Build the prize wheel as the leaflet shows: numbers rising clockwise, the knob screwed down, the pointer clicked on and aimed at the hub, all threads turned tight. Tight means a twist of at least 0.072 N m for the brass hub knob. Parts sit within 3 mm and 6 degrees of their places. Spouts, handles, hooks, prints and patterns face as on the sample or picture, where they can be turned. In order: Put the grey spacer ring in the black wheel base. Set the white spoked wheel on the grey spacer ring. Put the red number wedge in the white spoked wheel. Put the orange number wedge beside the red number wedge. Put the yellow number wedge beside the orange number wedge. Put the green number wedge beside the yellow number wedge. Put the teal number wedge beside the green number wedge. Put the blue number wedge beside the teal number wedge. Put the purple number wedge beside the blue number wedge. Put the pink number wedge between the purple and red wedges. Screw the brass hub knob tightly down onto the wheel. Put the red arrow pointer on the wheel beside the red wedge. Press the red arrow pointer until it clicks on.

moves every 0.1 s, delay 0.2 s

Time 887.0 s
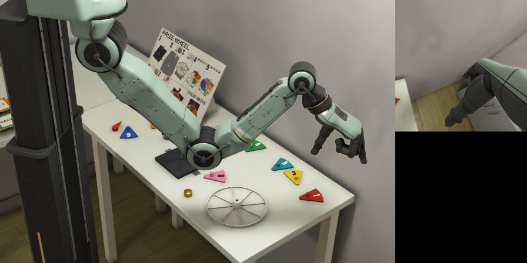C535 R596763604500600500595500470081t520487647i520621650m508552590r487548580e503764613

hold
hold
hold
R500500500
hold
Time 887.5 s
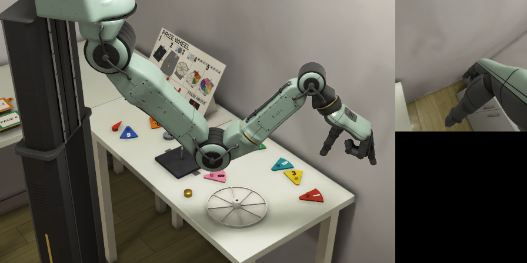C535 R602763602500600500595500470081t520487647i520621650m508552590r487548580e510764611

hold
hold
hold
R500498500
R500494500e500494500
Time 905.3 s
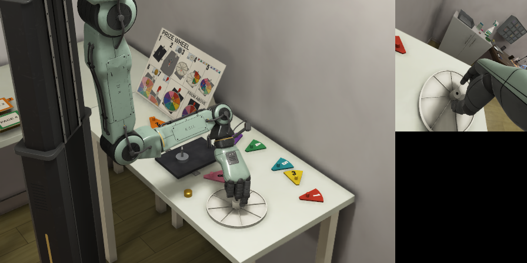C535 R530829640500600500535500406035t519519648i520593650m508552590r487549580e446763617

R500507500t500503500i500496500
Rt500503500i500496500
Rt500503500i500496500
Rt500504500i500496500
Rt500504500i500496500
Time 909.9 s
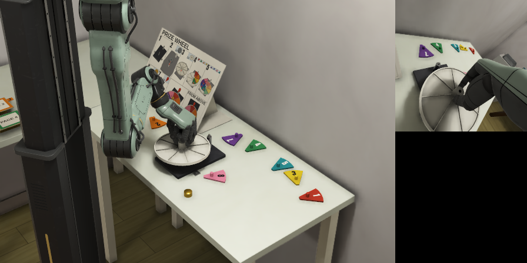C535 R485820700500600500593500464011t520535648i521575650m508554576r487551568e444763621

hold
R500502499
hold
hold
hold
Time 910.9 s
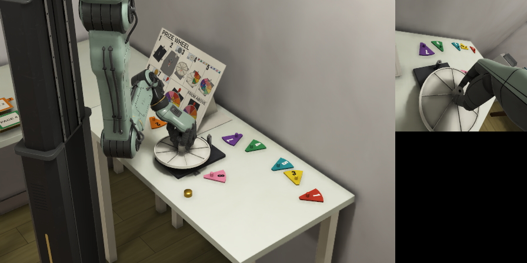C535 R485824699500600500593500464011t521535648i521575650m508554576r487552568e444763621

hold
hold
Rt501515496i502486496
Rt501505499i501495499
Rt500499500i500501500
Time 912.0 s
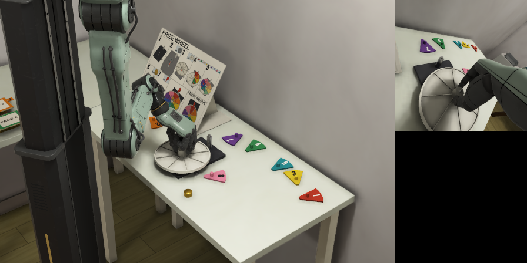C535 R485828699500600500593500464015t520532649i521577650m508554576r487552568e444763621

R500484500t499496500i499505500m500498509r500499506
R499481500t499500500m500499509r500499507
R500482500i500501500m500498506r500499506
R500489500t500501500m500499504r500498505
Rm500500503
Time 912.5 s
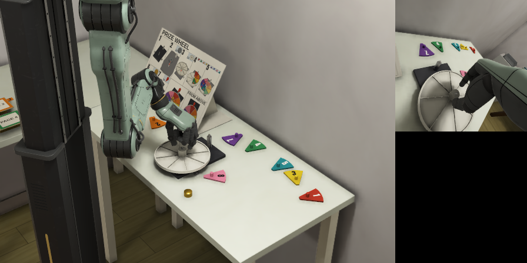C535 R485821700500600500593500464023t519526649i520585650m508552585r487550576e444763621

hold
R500500500m499501501
R502500499t500502500i500499500m499501501
R509501496500501500500t500505500i500495500
R517502492m500501501
R529503486500501500500t500504500i500495500
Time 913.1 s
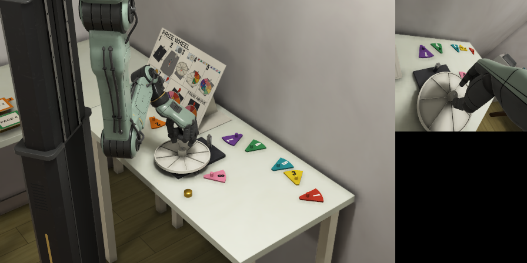C535 R485819699500600500593500464022t519527649i520585650m508552589r487548579e444763621

R539504482500502499500t500504500i501495500
R546505478500502499500t500501500i500499500
R550505476500502499500t500505499i501495499m500500499
R551505476500502499500t500501500i500499500m500501500
R551505477500502499500t500502500i500498500m500501500
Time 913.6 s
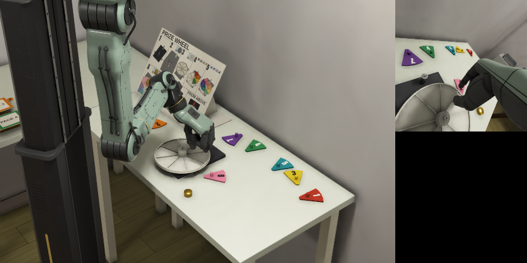C535 R503821691499600500592501462013t520534649i521579650m508552590r487548579e445763618

R551505477500502499500t501508498i501492498m500500498r500500498
R551505476500502499500t500500501i500499500m500499500r500500501
R551505476499502498500t500503499i500496499m500499500r500501500
R551505476499502498500t499496501i499504501m500500502r500500501
R551505477500502499500i499503501
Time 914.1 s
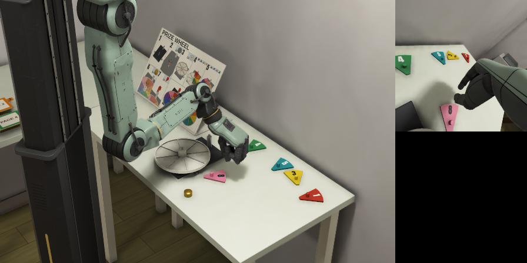C535 R531824678498600501591502458004t520540648i522572649m508553588r487548578e448763620

R551505477500502499500
R551505477500502498500
R551505477500502498500
R551504477500503499500
R550504477
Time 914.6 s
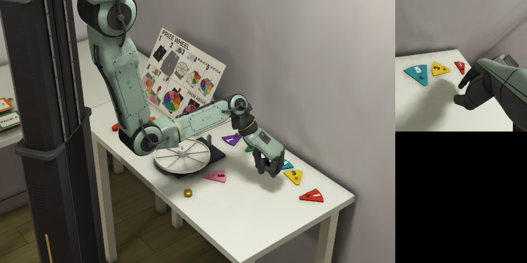C535 R559827665499600500589501455010t520536648i521577650m508553590r487548579e459761626

R547504478499502499500
R541505481
R529506488500501499500
R516507493
R507505497
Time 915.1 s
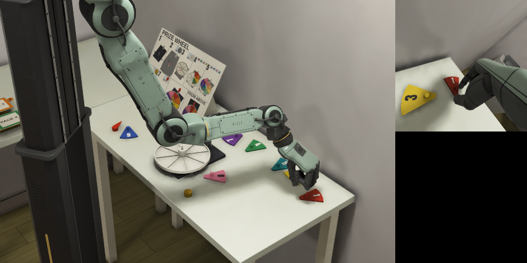C535 R582829654499600500588501452010t520536649i521577650m508553590r487548579e478756630

hold
hold
hold
hold
R499504501t500503500i501496500
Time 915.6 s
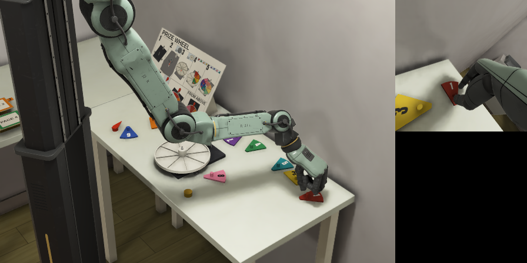C535 R589832651500600500587500451010t520536649i521577650m508553590r487548579e483754631

R499509502t500505500i501494500
R499510501
R500508500t500504500i500494500
R500505500t500504500i501494500
Rt500504500i501494500
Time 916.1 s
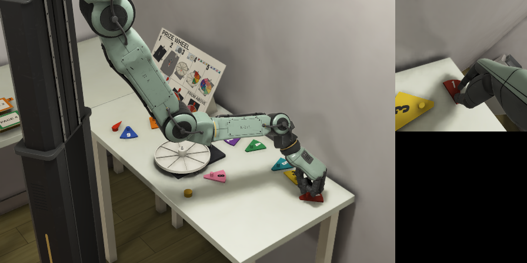C535 R588835652500600500587500451003t520540649i522571650m508553590r487548579e483754632

Rt500501500i500497499
Rt501504498i501494497m500500498r500500499
Rt501507498i501492497m500499496r500500496
Rt501508498
Rm500500496r500500496
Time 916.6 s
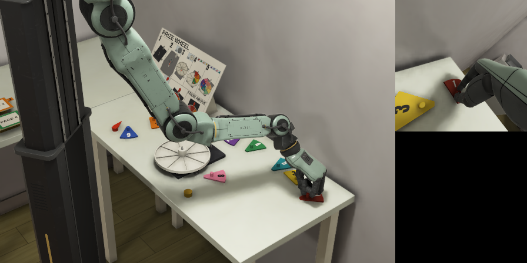C535 R588836652500600500587500451000t520541649i522568650m508553589r487548579e484754632

Rm500500496r500500497
Rm500500496r500500497
Rm500500496r500500497
R500499500m500500496r500501497
R498491501500499500500
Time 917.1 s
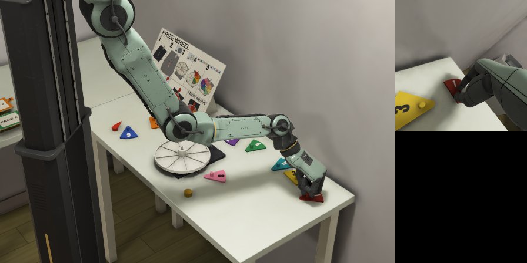C535 R588836652500600500587500451000t520542649i522567650m508552583r487548573e483754632

R495483503500497500500m500500496r500501497
R483480510500495500500
R469482518500494500500
R459487524500494500500m500501498r500502498
R453493528500494500500
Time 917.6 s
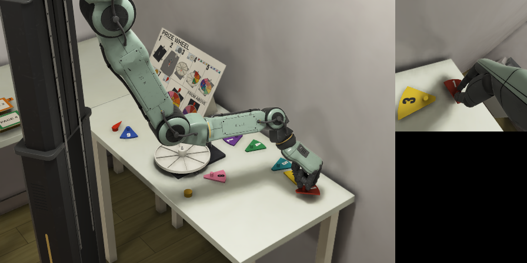C535 R583829655500600500590500456000t520542649i522568650m508552577r487550569e478756630

R451497529500495500500
R451498529500495501500
R451498529500495501500
R451498529500495501500
R451497529501495501500
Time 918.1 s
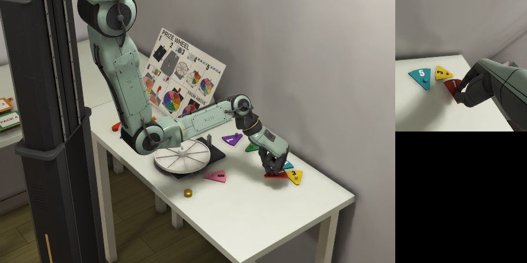C535 R558826670501600499594499466000t520542649i522568650m508553576r487552567e459761626

R451497529501495501500
R451497529500495501500
R451497530500495501500
R451497530501495501500
R451497529501495501500
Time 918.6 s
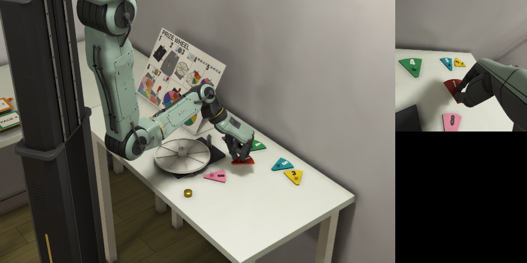C535 R533824684501600499596499474000t520542649i522568650m508553576r487552567e449763621

R451498529500495501500
R451498529500495501500
R455499527500495502500
R462501524500495502500
R475507516501495501500
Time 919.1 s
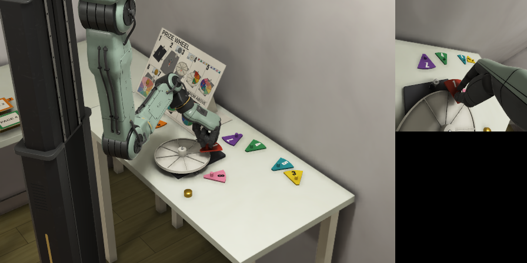C535 R504822702501600500599499484000t520542649i522568650m508553576r487552567e446763621

R488513507501495501500
R496510502
R499503500500499501500
R500500500
hold
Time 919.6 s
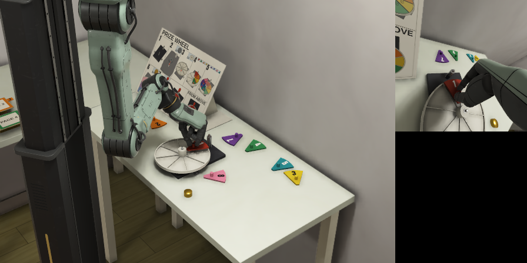C535 R495826707500600500600500491000t520542649i522568650m508553576r487552567e445763622

hold
R501500499500502500500
R502501498500504500500
R501502498
R500503500
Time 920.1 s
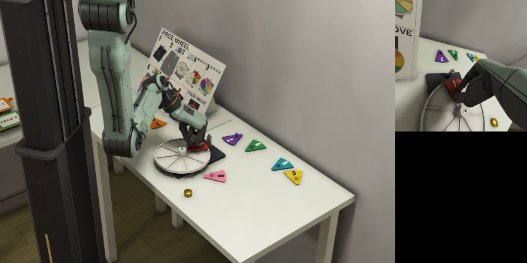C535 R495826707500600500599500489000t520542649i522568650m508553576r487552567e445763622

R500504500
R500504500
R498503499
R497501498
R496501497500499500500
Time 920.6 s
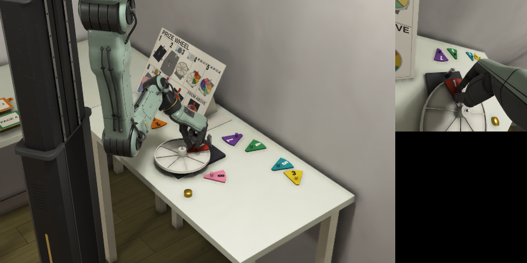C535 R495828707500600500599500488000t520542649i522567650m508553576r487552567e445763623

R496501497500498500500
R498501500500497500500
R501500503500496500500
R501500502500497500500
hold
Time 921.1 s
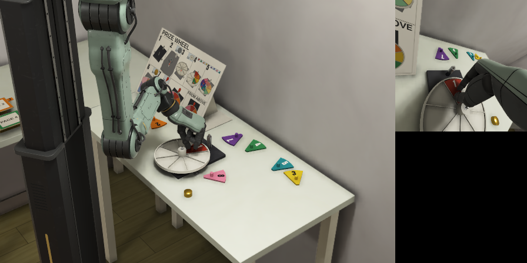C535 R494828706500600500600500491000t520542649i522567650m508553576r487552567e445763621

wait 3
Rt501504499i501496499
R500499501t501500500i500499500
Rt500499500i500501500
hold
Rt500499500i500501500
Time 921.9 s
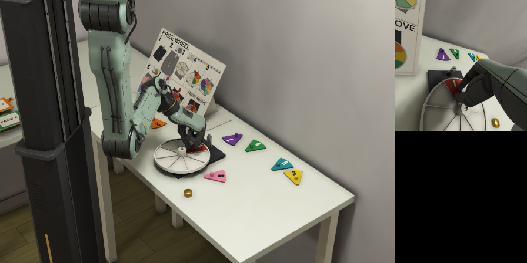C535 R494828707500600500600500493000t520542649i522568651m508553576r487552567e445763621

R500499500t500499500i500501500
R500491500t500495500i499506500m500500501r500500501
R500484503t500494500i499508500m500500502r500498506
R497487519500498500500m500499509r500497508
R494494537500495500500t500499500m500499506r500497508
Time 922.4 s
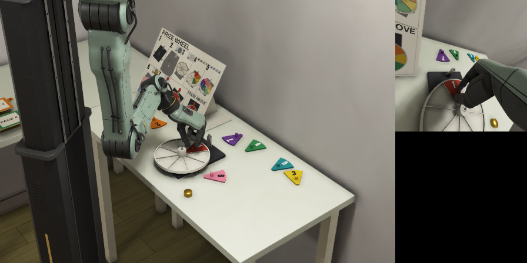C535 R494826707500600500600500493004t520539649i522570651m508553576r487552567e445763621

R491501549500493500500m500498506r500499506
R489505554500493500500m500498505r500500504
R484506554500493500500m500499504r500500503
R478505551500492500500m500500503
R472505547501492501500m500501502
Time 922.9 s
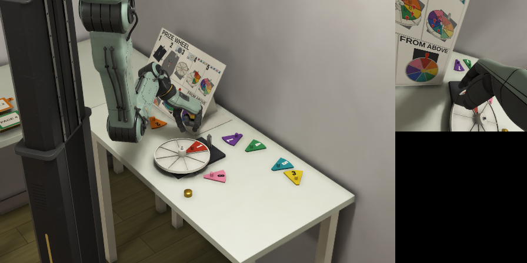C535 R489824730500600500600500503010t520536649i521578651m508550586r487548578e447761637

R466506544501493501500
R461507539501493500500m500501502
R458506535501492500500
R459505530501493501500m500501501
R463505525500494501500
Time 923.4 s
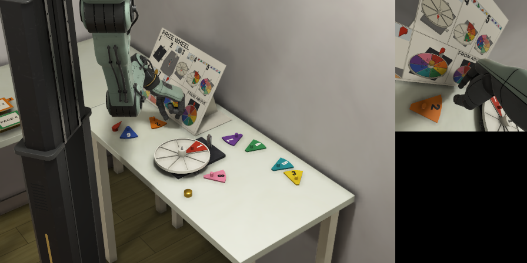C535 R472828754501600500598499518010t520536649i521578651m508552589r487548579e444753659

R474507517500496500500
R485508509
R494506503501499501500
hold
R501500499
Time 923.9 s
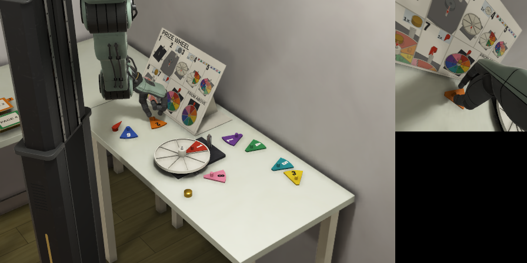C535 R457832765501600500597499525010t520536649i521578651m508552589r487548579e437746672

hold
hold
R500505500t500504500i501494500
R500509499t500506500i501493500
R500510499i501492500
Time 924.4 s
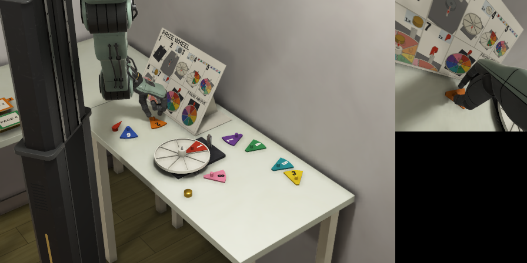C535 R457832765500600500597500526010t520536649i521577651m508552589r487548579e437746672

R500508499t499505500i500492500
R500504500t499505500i500493500
R500501500t500501499
Rt501504498i501493497m500500499r500500499
Rt502508497i502490496m500500496r500500497
